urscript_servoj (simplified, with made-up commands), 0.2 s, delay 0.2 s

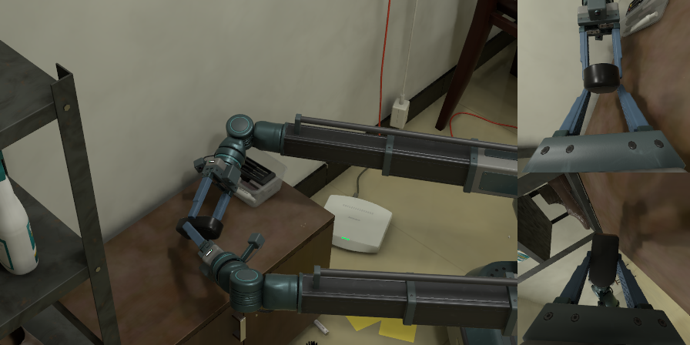R joints 13 160 207 75 -82 -144, 881 -125 485, 35 90 -26, -60 0 -80, 50. L joints -5 164 176 70 -60 43, 891 -92 476, 43 -85 -30, -60 -2 -80, 51. Torso joints 59. Camera 794 1109 1817, -2 -72 -69, -100 2 1
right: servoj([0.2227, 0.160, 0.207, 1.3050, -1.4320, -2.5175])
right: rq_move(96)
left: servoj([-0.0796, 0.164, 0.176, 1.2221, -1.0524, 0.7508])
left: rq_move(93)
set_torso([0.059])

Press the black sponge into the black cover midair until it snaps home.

right: servoj([0.2106, 0.159, 0.206, 1.2836, -1.4120, -2.5115])
right: rq_move(135)
left: servoj([-0.0988, 0.164, 0.176, 1.2382, -1.0596, 0.7478])
left: rq_move(125)
set_torso([0.060])
